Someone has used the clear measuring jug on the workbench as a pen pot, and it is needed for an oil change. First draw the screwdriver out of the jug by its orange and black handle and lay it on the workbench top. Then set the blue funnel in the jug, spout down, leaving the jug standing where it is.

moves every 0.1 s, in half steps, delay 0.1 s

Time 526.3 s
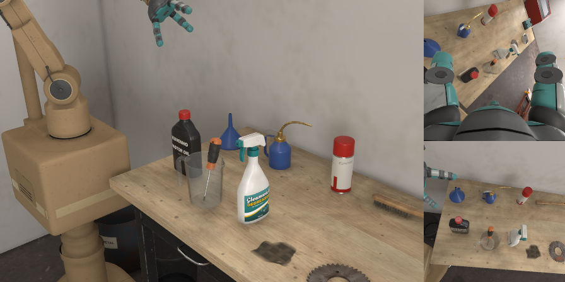C525 R464602677561564454462473412133t500420620i570540620m430540620e322570688

hold
R500504500
R500514500e500516500
R500530500e500532500
R500542500e500542500
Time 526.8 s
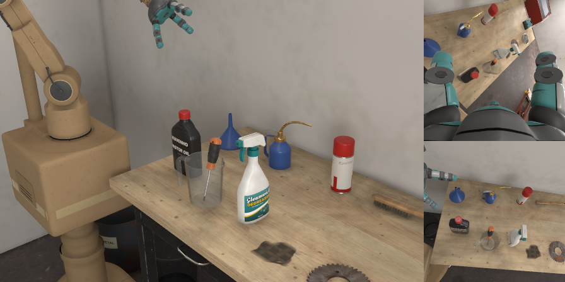C525 R464605677561564454462473412133t500420620i570540620m430540620e322571689

R500552500e500542500
R500552500e500542500
R500544500e500542500
R500540500e500542500
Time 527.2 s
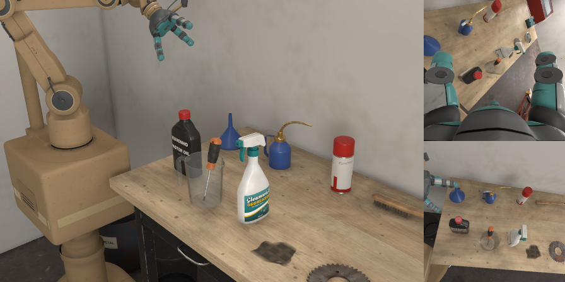C525 R464615677562564454462473412133t500420620i570540620m430540620e322580688

R500540500e500542500
R500540500e500542500
R500540500e500542500
R500542500e500542500
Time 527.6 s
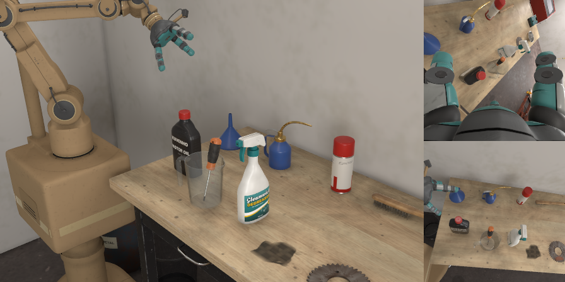C525 R464624677562564454462473412133t500420620i570540620m430540620e322588688

R500540500e500542500
R500534500e500542500
R500522500e500536500
hold
